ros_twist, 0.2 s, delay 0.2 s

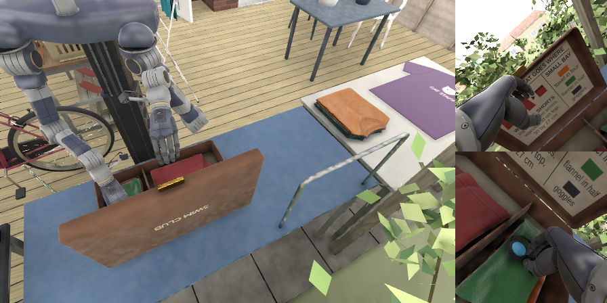R 427 93 864, -3 5 -100, 83 56 0, 8, tips 15 31 124, 21 55 125, 5 53 124, -12 57 122, -28 52 109. L 439 304 1202, 40 7 -91, -90 -15 -41, 45, tips 15 -17 124, 21 -77 126, 4 -77 125, -13 -77 122, -28 -79 109. Base. Camera 897 463 1806, -61 5 -79, 5 100 2

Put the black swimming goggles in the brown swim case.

right_twist: {linear: {x: -0.004, y: -0.001, z: -0.019}, angular: {x: 0.00, y: 0.00, z: 0.00}}
right_gripper: {position: 0.000}
right_thumb: {thumb_x: 0.000, thumb_y: 0.000, thumb_z: 0.000}
right_index: {index_x: 0.000, index_y: 0.000, index_z: 0.000}
right_middle: {middle_x: 0.000, middle_y: 0.000, middle_z: 0.000}
right_ring: {ring_x: 0.000, ring_y: 0.000, ring_z: 0.000}
right_little: {little_x: 0.000, little_y: 0.000, little_z: 0.000}
left_twist: {linear: {x: 0.000, y: 0.000, z: 0.000}, angular: {x: 0.00, y: 0.00, z: 0.00}}
left_gripper: {position: 0.045}
left_thumb: {thumb_x: 0.000, thumb_y: 0.000, thumb_z: 0.000}
left_index: {index_x: 0.000, index_y: 0.000, index_z: 0.000}
left_middle: {middle_x: 0.000, middle_y: 0.000, middle_z: 0.000}
left_ring: {ring_x: 0.000, ring_y: 0.000, ring_z: 0.000}
left_little: {little_x: 0.000, little_y: 0.000, little_z: 0.000}
cmd_vel: {linear: {x: 0.000, y: 0.000}, angular: {z: 0.00}}
